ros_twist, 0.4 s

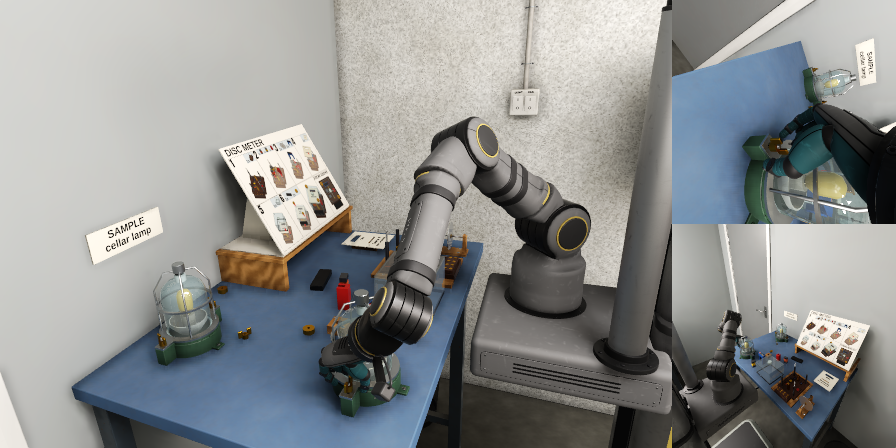R 338 360 54, 0 -36 -93, 100 -1 0, 23, tips 13 14 104, 13 64 106, 6 36 60. Base. Camera 89 897 532, 40 -85 -33, -91 -40 -6

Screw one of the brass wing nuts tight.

twist: {linear: {x: -0.012, y: 0.009, z: 0.011}, angular: {x: -0.01, y: 0.06, z: -0.04}}
gripper: {position: 0.024}
thumb: {thumb_x: 0.000, thumb_y: 0.000, thumb_z: 0.000}
index: {index_x: 0.000, index_y: 0.000, index_z: 0.000}
middle: {middle_x: 0.000, middle_y: 0.000, middle_z: 0.000}
cmd_vel: {linear: {x: 0.000, y: 0.000}, angular: {z: 0.000}}
